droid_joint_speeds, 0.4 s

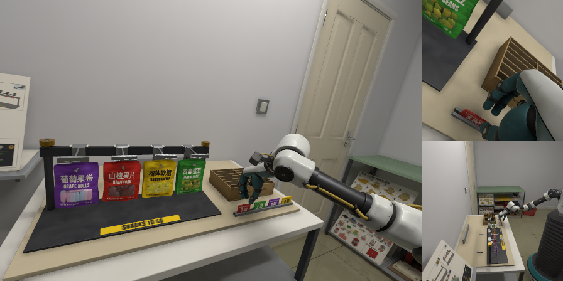R joints 11 44 98 22 -77 39, 481 -508 923, 0 0 -100, 83 -56 0, 16, tips 15 32 124, 23 63 125, 6 62 125, -10 40 66, -22 39 60. Torso joints 370. Base. Camera 356 63 1230, 44 -87 -24, -87 -48 14

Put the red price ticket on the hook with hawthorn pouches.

[-0.02, -0.10, -0.12, -0.10, 0.11, -0.03, 0.83, 0.000, 0.000, 0.000, 0.000, 0.000, 0.000, 0.000, 0.000, 0.000, 0.000, 0.000, 0.000, 0.000, 0.000, 0.000, 0.000, 0.000, 0.000, 0.000]
